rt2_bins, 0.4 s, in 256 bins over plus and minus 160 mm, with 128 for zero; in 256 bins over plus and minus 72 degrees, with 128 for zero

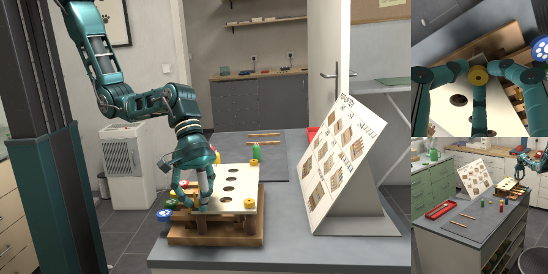R 441 -273 110, -1 1 -100, -52 86 1, 27, tips 0 -24 154, 17 10 153, -18 10 153. Base. Camera 612 -959 466, -19 94 -28, 98 17 -10

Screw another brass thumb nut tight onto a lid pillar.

0 128 128 128 128 128 121 238 128 133 125 120 124 123 136 123 123 128 128 128
